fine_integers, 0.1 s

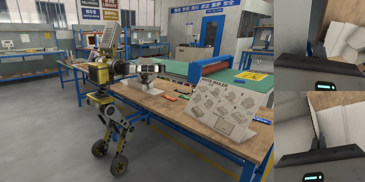R 447 -116 20, 41 -2 -91, -6 -100 0, 3. L 473 306 25, -3 -37 -93, -6 -93 37, 0. Base. Camera -740 -1174 576, 65 68 -35, 72 -70 -1
44684,-11565,1968,30609,-915,6503,255,47259,30637,2531,27577,-966,-207,0,0,0,0

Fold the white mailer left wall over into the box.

44375,-11623,968,30538,-988,6494,0,47174,28998,4252,26078,-909,-302,0,-12,-6,-2
